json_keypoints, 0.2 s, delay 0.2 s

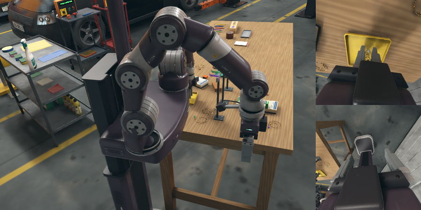R 388 -141 353, 0 0 -100, 0 -100 0, 94. L 28 601 32, 1 0 -100, -6 -100 -1, 22. Base. Camera 376 -827 978, -30 77 -56, 95 31 -9
{"right": {"points": [387.7, -141.0, 472.7, 387.5, -84.2, 352.7, 387.6, -198.2, 352.8]}, "left": {"points": [26.9, 600.5, 152.3, 26.3, 580.1, 32.2, 28.8, 622.1, 32.4]}, "base": [0.0, 0.0, 0.000]}

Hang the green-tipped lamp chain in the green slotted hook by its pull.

{"right": {"points": [387.5, -140.9, 472.8, 387.4, -83.9, 352.8, 387.4, -197.9, 352.8]}, "left": {"points": [27.3, 600.7, 155.0, 26.9, 578.9, 35.0, 28.8, 623.2, 35.1]}}
